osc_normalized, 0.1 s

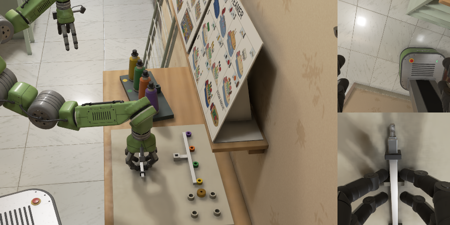R 495 -437 29, 5 15 -99, -96 27 0, 14, tips 18 -15 147, 18 16 146, -18 16 146, -18 -16 146. L 427 308 127, 0 0 -100, 0 -100 0, 126, tips 18 74 147, 18 -74 147, -18 -74 147, -18 74 147. Base. Camera 123 -1537 1144, 31 73 -61, 92 -38 1

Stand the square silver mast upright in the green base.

[0.000, 0.000, 0.000, 0.000, 0.000, 0.000, 0.91, 0.000, 0.008, 0.000, 0.000, -0.008, 0.000, 0.000, 0.000, 0.000, 0.000, 0.000, 0.000, 0.000, 0.000, 0.000, 0.000, 0.000, 0.000, -1.00, 0.000, 0.000, 0.000, 0.000, 0.000, 0.000, 0.000, 0.000, 0.000, 0.000, 0.000, 0.000, 0.000, 0.000, 0.000]
